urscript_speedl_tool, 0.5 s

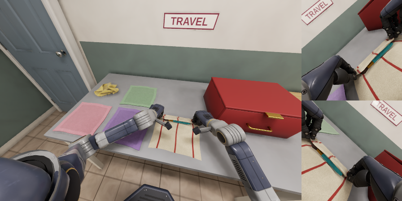R 266 505 357, -2 95 31, -6 -31 95, 0, tips 15 41 124, 22 51 126, 4 48 125, -13 47 122, -28 49 110. L 58 506 399, 14 95 27, -42 31 -85, 0, tips 17 -41 126, 22 -54 127, 7 -48 126, -12 -47 121, -28 -49 110. Base. Head 12 43. Camera 1337, 0 68 73, 100 0 0

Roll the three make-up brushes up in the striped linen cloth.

speedl(in_tool([0.005, -0.015, -0.002, 0.04, 0.00, 0.00]), a=5) # right
rq_move(255) # right
set_thumb([0.000, 0.000, 0.000]) # right
set_index([0.000, 0.000, 0.000]) # right
set_middle([0.000, 0.000, 0.000]) # right
set_ring([0.000, 0.000, 0.000]) # right
set_little([0.000, 0.000, 0.000]) # right
speedl(in_tool([0.005, 0.015, -0.002, -0.04, 0.01, 0.02]), a=5) # left
rq_move(255) # left
set_thumb([0.000, 0.000, 0.000]) # left
set_index([0.000, 0.000, 0.000]) # left
set_middle([0.000, 0.000, 0.000]) # left
set_ring([0.000, 0.000, 0.000]) # left
set_little([0.000, 0.000, 0.000]) # left
set_base([0.000, 0.000, 0.000])
set_head([0.00, 0.00])
